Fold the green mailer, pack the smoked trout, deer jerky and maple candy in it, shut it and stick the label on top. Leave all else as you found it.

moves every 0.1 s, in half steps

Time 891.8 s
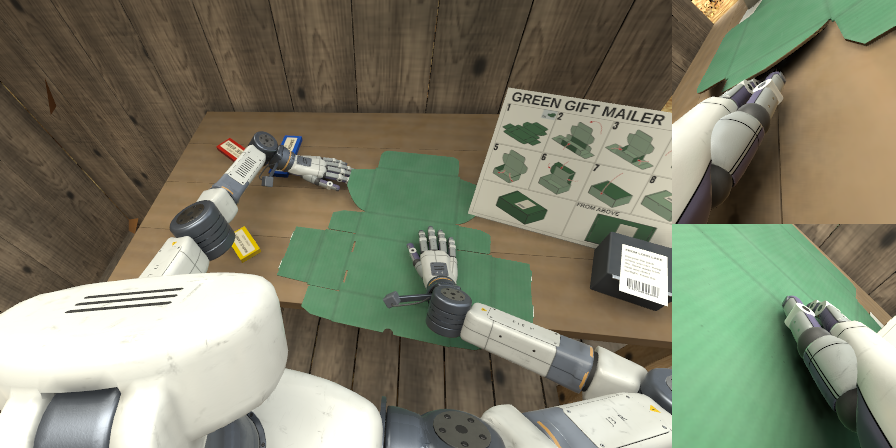C553 R531695357503595531509469595031t555604574i527643596m504655600r482645596l460623584e595644271 L467694428525597500403525502030t555396574i527357598m505346602r482355597l460378586e415637356

Ri500495505 Li500498498
Ri500495506m501491509 Lm500500499
Rm501492509r501495506 L510500499i500498498
Ri500495506m501491509 L522498495i500498498
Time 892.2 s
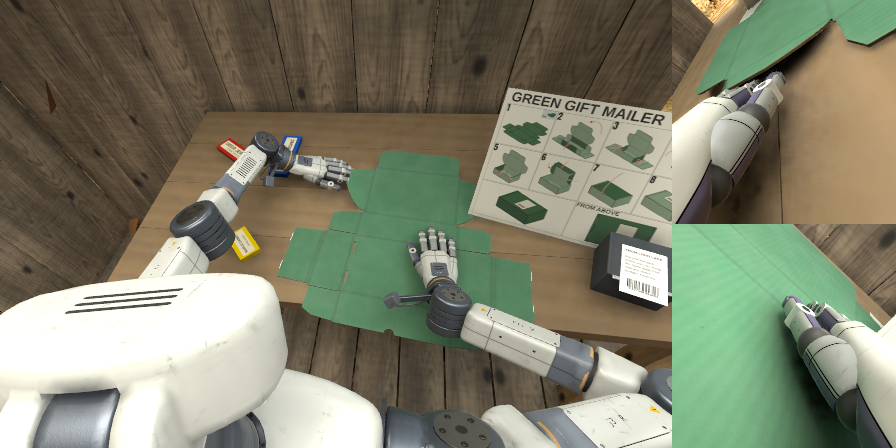C553 R531695357503595531509469595030t555604574i527643597m504655601r482645597l460623585e595644271 L469693428524597500403524502030t555396574i527356596m504347602r482355597l460378586e415637356

L534498491i500498498
Ri500496505m501491509 L538500488m500499499
Rr501496504 L541500488
Rm502491509 L538498488i500501500
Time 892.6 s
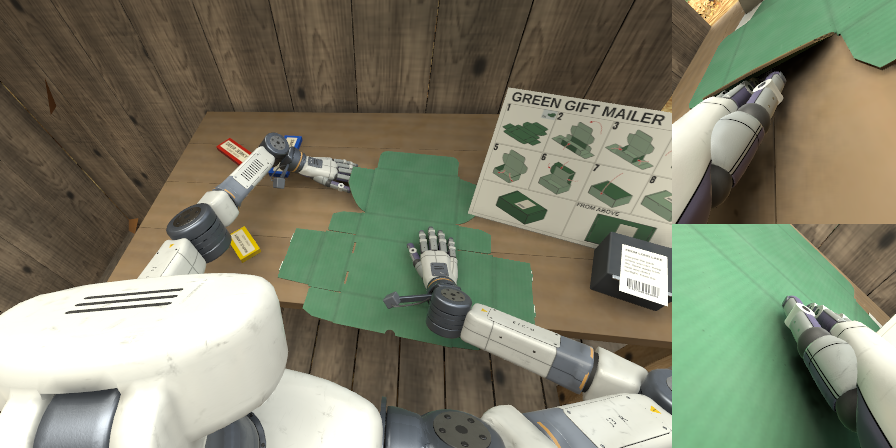C553 R531695357503595531509468594030t555604574i526643598m504654601r482644598l460623585e595644271 L476693425524597500403524502030t555396574i526356596m504347602r482355597l460378586e413639356

L534494491i500501501m501499499
Ri501495504r501497504 L532490490
Rm502491510r502497504 L530484490i501498498
Ri502496504 L522478490m502497497
